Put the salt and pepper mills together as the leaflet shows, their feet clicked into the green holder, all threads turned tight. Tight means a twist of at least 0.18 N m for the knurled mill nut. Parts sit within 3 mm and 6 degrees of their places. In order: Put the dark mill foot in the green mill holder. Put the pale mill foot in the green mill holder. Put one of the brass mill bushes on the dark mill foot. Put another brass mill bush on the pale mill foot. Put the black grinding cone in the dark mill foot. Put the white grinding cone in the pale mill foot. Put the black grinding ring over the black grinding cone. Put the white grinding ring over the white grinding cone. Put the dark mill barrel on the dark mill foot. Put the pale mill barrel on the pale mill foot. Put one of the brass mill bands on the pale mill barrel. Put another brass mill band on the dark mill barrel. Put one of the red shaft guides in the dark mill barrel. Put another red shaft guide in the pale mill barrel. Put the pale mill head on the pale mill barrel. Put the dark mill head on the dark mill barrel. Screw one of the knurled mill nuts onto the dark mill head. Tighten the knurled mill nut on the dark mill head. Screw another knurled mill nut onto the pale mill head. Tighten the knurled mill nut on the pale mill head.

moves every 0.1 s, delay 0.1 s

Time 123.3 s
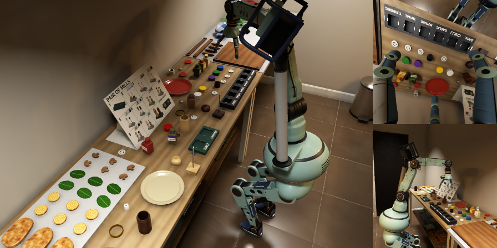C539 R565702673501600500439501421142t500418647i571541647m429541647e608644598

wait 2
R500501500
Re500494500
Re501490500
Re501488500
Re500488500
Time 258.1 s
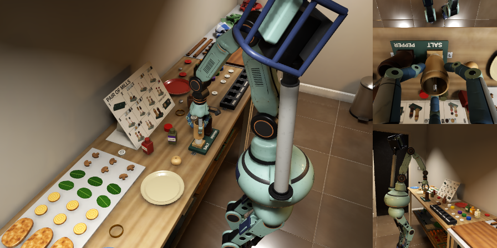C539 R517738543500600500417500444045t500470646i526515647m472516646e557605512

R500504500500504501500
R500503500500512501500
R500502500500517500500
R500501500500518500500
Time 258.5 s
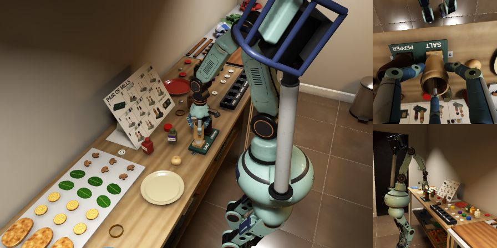C539 R517739543500600500410500457045t500470646i526515647m472516646e556605513

R500502500500518500500
R500502500500518500500
R500503500500514500500
R500504500
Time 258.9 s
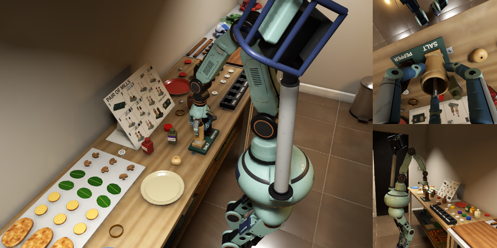C539 R517740543499600500402499481045t500470646i526515647m472516646e555605513

R500505500
R500505499
R500505499
R501505500
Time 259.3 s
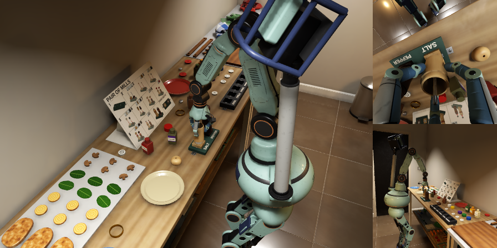C539 R517743542499600500402499482045t500470646i526515647m472516646e553606515

R501505500
R500505500
R500504500
R500504500
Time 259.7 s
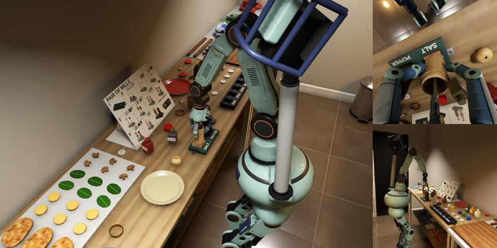C539 R517745542500600500402500482045t500470646i526515647m472516646e552607516

R500505500
R500505500
R500503500
hold
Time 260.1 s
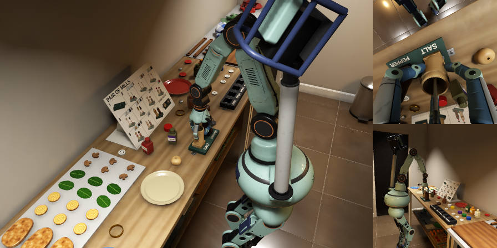C539 R517747542500600500402500482045t500470646i526515647m472516646e550608517

hold
Rt500507498i490494497m510495497
R500499500t500499500i499500500m501500500
R500498500t500498500i502501500m498501500
R500495500500501500500t500496500i503502500m496502500
R500484500500502500500t500490500i510506500m491505500
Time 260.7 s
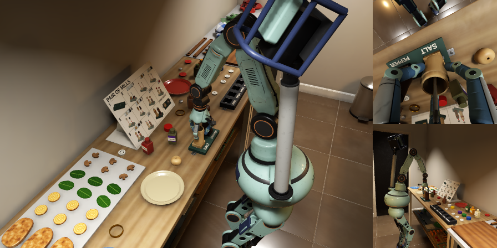C539 R517746542499600500402500482050t500468646i528516647m470517647e551607516

R499472499500504500500t500486500i513508499m488507500
R496460494500505500500t500489500i510506500m492505500
R491456486499506499500
R481466474499507499500i502501500
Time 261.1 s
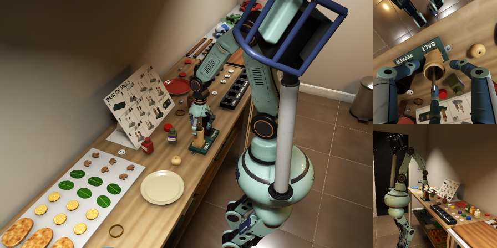C539 R516732541499600500401499489075t500455646i539523647m460523647e563602507

R473483462500508500500
R468497457500508500500
R467503455499507500500
R468506455499507500500
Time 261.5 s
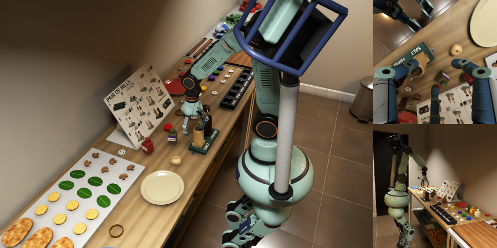C539 R504726525500600501400500500076t500454646i540523647m460523647e562602504

R468507454499507500500
R467508453499507500500
R468508455499507501500
R468508454498507501500
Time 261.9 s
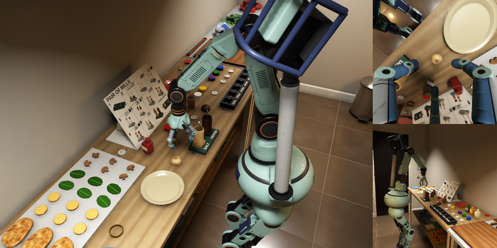C539 R491728505501600501401500511076t500454646i540523647m460523647e551606501

R468508454498507501500
R468508455499507500500
R467508454499507500500
R467507455499508501500
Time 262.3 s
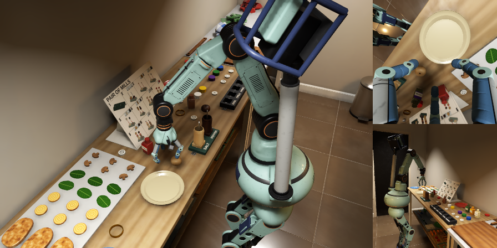C539 R477731485501600501402500522076t500454646i540523647m460523647e538611495

R469507455499508501500
R469508455499507500500
R468508454499507500500
R467507455500507501500
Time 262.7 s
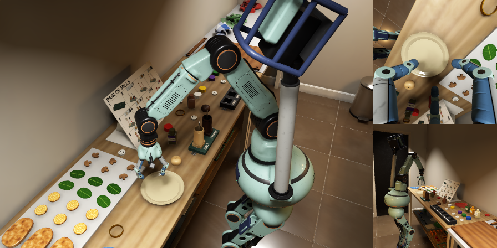C539 R463734466501600500406500533076t500454646i540523647m460523647e527620486

R469507456500507501500
R469507455499507501500
R468507455499507501500
R468507456499507500500
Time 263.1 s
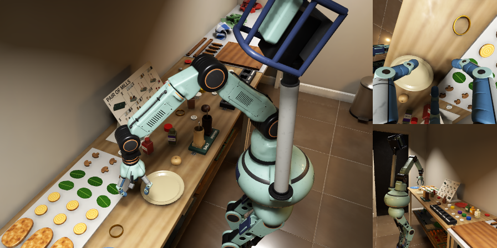C539 R449736446500600501410500543076t500454646i540523647m460523647e516633475

R469510457499507500500
R471518460500507501500
R475525466500507501500
R485528479499505501500
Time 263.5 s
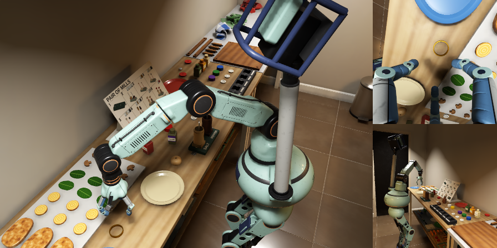C539 R436743427501600501415500553076t500454646i540523647m460523647e507653463

R493526491499504501500
R498515497
R500505500
R500500500
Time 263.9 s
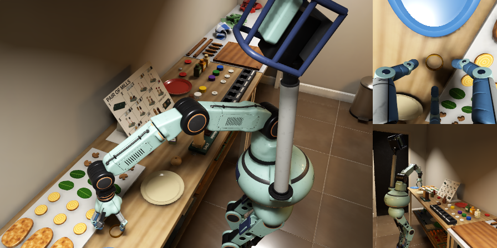C539 R433751423500600500418500557076t500454646i540523647m460523647e505659461

hold
hold
R500510502t500505500i496497500m504498500
R501521504
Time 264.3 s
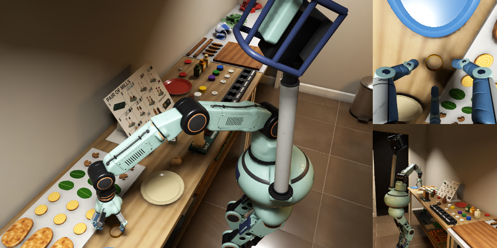C539 R433753423500600500418500557075t500455647i540523647m460523647e505659462

R501527503t500505500i496497500m504497500
R500526501t500505500i495498500m504497500
R500521501t500505500i495498500m504497500
R500515501t500505500i495498500m505498500
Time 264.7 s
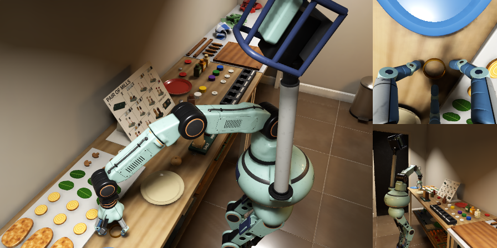C539 R433764424500600500418500557063t500462647i534520647m465520647e503664461

R500508500t500505500i495497500m505498500
Rt500505500i495497500m505498500
Rt500505500i495497500
Rt500505500i495497500m505498500
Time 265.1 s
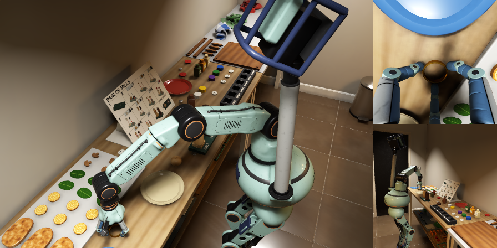C539 R433765425499600500418499557053t500467647i530517647m468518647e503665461

Rt500505500i495497500
Rt500500499i499499500m501500500
R501503500500500499500t500504499i494496498m506497499
Rt500508497i489493496m511494497
Rt500512496i484491494m515491495
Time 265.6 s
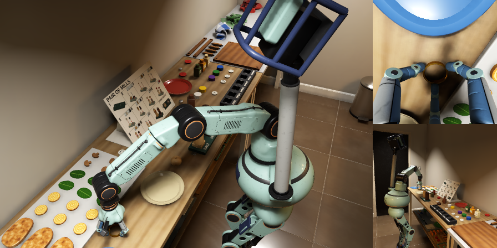C539 R433765424500600500418499557050t500469646i528517647m469518647e503665461

hold
R500500499t500510497
R502490500500498500500i486492495
R504477500500495500500
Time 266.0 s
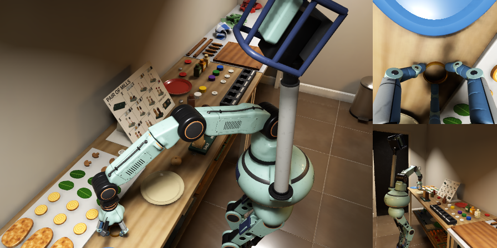C539 R434764424500600501417500556048t500470646i527516646m470517646e503664461

R507462501499493500500m514493496
R510455501500492499500
R511454501500492499500
R511455501500491500500
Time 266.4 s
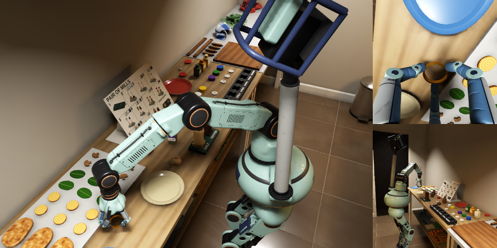C539 R437746425500600500411500546048t500470646i527516646m470517646e508651463

R509463501500493500500
R507475501500496499500
R503487500500497499500
hold
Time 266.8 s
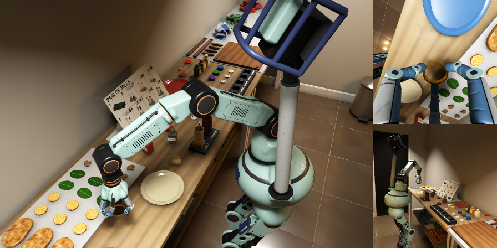C539 R440734425500600500408500539048t500470646i527516646m470517646e512643465

hold
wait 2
B500499500
B500497501
B499494501
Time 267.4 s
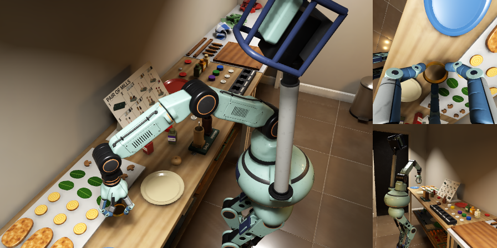C539 R440734425500600500408500539048t500470646i527516646m470517646e512643465

B499491501
B498488502
B498486503
B498484503
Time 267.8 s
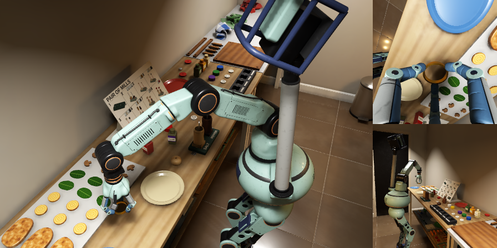C539 R442734429500600500408500538048t500470646i527516646m470517646e514643470

B498481503
B497479504
B497477504
B497476504
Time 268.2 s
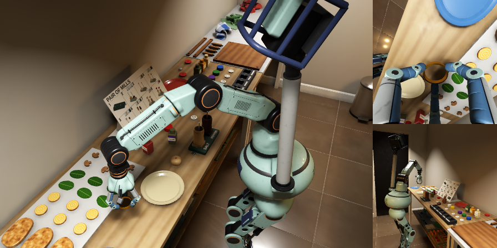C539 R446734435500600500407500537048t500470646i527516646m470517646e517643477

B497473505
B496471506
B496470506
B496468506
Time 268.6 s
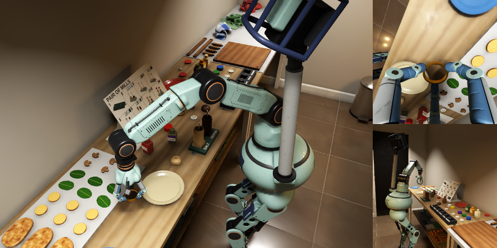C539 R451734445500600500407500536048t500470646i527516646m470517646e522643488

R500500500 B496466506
B495465506
B495463506
B495463507
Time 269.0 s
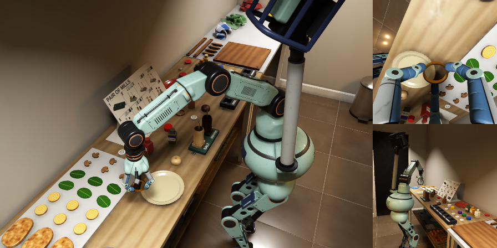C539 R457734457500600500406500534048t500470646i527516646m470517646e527643502

B495462507
B495462507
B495461507
B495460507
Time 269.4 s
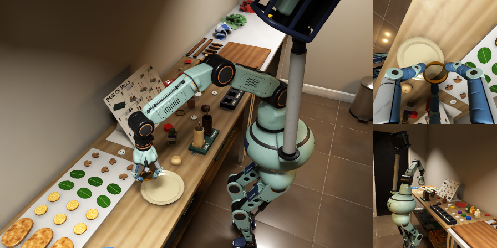C539 R464734470500600500405500532048t500470646i527516646m470517646e533643517

B495460507
B495460507
B495461507
B495462507
